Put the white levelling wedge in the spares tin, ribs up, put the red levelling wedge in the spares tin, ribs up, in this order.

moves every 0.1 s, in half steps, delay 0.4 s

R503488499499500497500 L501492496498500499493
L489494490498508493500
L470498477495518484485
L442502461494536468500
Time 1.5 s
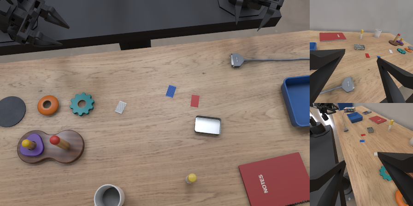C570 R432667366580556479486483403066 L574675379469531410406502533066

L414508447492552455493
L396514439492564444500
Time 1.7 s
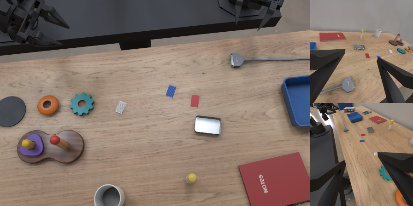C570 R432667366580556479486483403066 L574675379469531410406502533059

L387520436490572437500
L382524436488574437500
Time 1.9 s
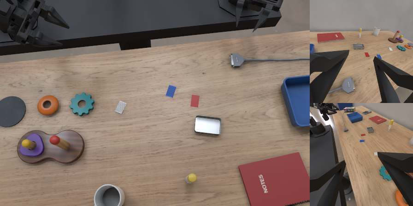C570 R432667366580556479486483402066 L571676378465533412408508539051

L382526438484574435500
L382524438480574434500
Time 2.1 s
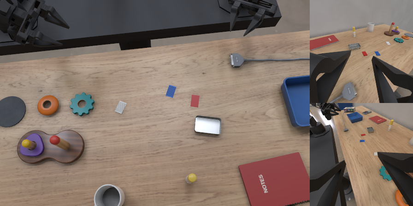C570 R432667366580556479486483402066 L564678374457538418418521553044

L383520434476574435500
L380518431473574436500
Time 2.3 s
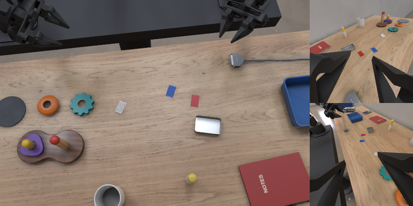C570 R432667366580556479486483402066 L555681370448545427436535568044

L374516429471574437500
L370518430469576436500
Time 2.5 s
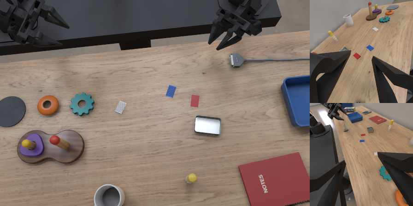C570 R432667366580556479486483402066 L546684365443553437458547578044

L369518432465578437500
L370516436461578436500
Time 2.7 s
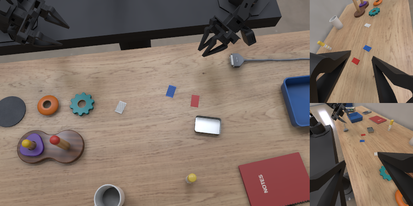C570 R432667366580556479486483402066 L536687360441560447485557581044

L369516438458576437500
L366516439458576439500
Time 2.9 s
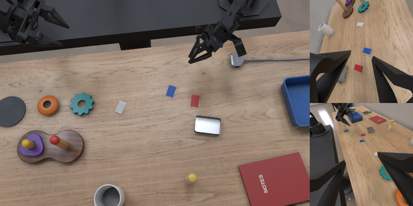C570 R432667366580556479486483402066 L526689355442567455511562578044

L367520437456576438500
L370524436454574438500
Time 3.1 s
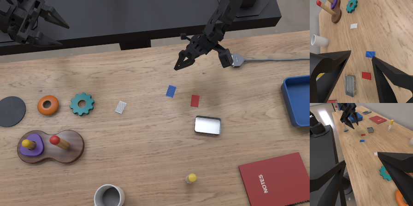C570 R432667366580556479486483402066 L516692350445574461538563567044

L372526437451570439500
L373524439448568442500
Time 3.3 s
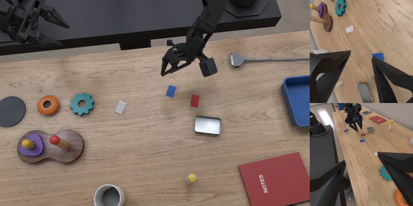C570 R432667366580556479486483402066 L506694346451580464561560551044

L372522441447566444500
L385522446451558451500
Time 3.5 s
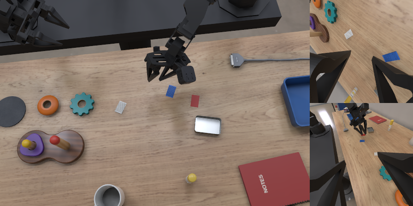C570 R432667366580556479486483402066 L495697341458584465580552529044

L404524452461546461500
L435528463471530475500
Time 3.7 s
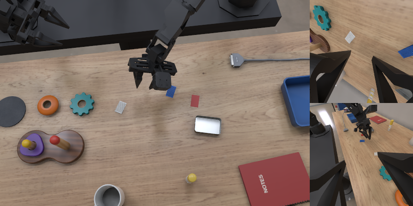C570 R432667366580556479486483402066 L485701336466586463592539506044

L466530476483514488500
L486520485
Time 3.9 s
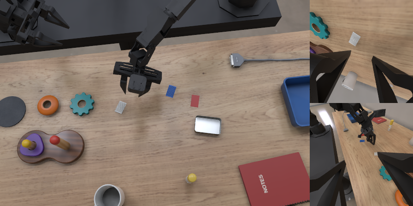C570 R432667366580556479486483402066 L476705332472586457596523484044

L493502489
hold
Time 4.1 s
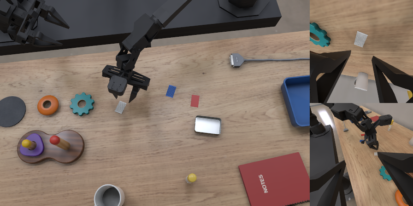C570 R432667366580556479486483402066 L468709329476584452595509469044

hold
L494482492
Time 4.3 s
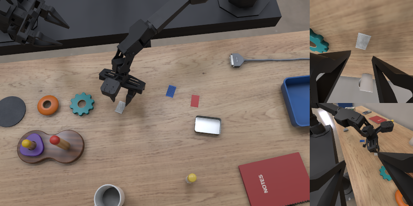C570 R432667366580556479486483402066 L466714328478584450594504465044

L492492493
L490502492496500505500
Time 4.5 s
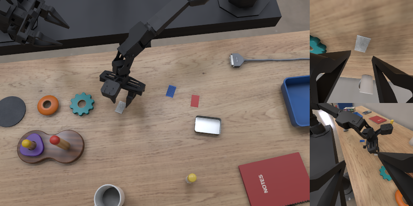C570 R432667366580556479486483402066 L466715328478584450594504465044

L487510489496498507500
L487512489
L489514490
